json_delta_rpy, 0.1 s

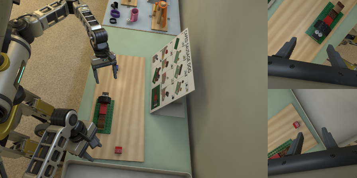R 387 -236 202, 38 -18 -91, -43 -90 0, 48. L 413 130 164, 16 -40 -90, -93 -37 0, 80. Base. Camera 445 -465 947, 10 56 -82, 99 -3 11

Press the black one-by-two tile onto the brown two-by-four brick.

{"left": {"position": {"x": 0.1, "y": 1.4, "z": 2.2}, "rotation": {"roll": 0.1, "pitch": -0.1, "yaw": 0.8}}}
